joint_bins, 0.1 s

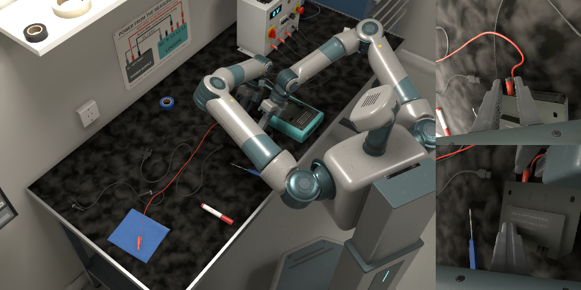R joints 109 10 -106 109 -74 41 -109, 469 176 61, -7 52 -85, 35 -79 -51, 0. L joints 109 20 -117 93 -73 102 90, 572 209 43, -22 50 -84, 34 -77 -54, 21. Torso joints 636. Base. Camera -601 790 1501, 59 -24 -77, -42 -91 -3

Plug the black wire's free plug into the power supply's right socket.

128 128 128 128 128 128 128 0 132 132 130 128 126 128 119 43 128 128 128 128
